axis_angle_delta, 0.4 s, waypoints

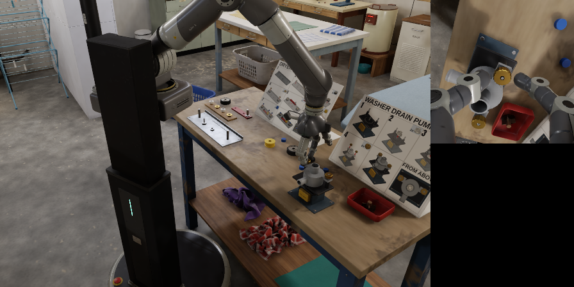R 213 -543 148, -1 0 -100, 100 -6 -1, 31, tips 0 -28 176, 30 124 157, 0 26 178, -30 122 159. Base. Camera -867 -898 866, 70 49 -51, 56 -83 -2

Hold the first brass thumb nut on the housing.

position: 0.0 0.0 -0.7; rotation: -0.92 -0.30 0.26 0.2; gripper: 3.0; thumb: 0.0 0.1 0.0; index: 0.0 0.1 0.0; middle: 0.0 -0.2 0.0; ring: 0.0 0.4 -0.4
base: 0.0 0.0 0.0
